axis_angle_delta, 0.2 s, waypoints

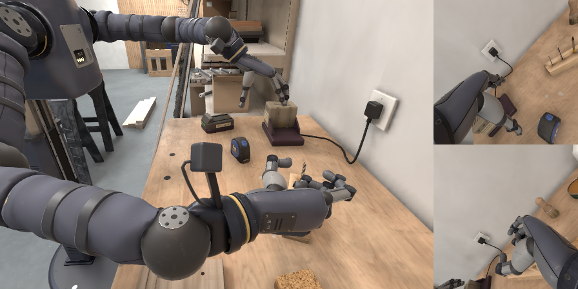R 651 -499 1068, 50 87 1, 86 -50 -6, 27, tips 16 18 107, 16 76 108, 7 44 74, -10 40 66, -22 39 60. L 659 -165 1050, 14 -4 -99, -95 29 -14, 96, tips 15 12 123, 21 -106 124, 4 -106 125, -13 -107 122, -28 -104 102. Camera 498 -781 1269, 4 87 -49, 100 -5 -1

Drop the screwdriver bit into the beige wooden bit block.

right position: -0.4 -0.9 0.8; rotation: 0.61 -0.51 0.61 0.1; gripper: 2.7; thumb: 0.0 0.0 0.0; index: 0.0 0.0 0.0; middle: 0.0 0.0 0.0; ring: 0.0 0.0 0.0; little: 0.0 0.0 0.0
left position: 0.0 0.0 0.0; thumb: 0.0 0.0 0.0
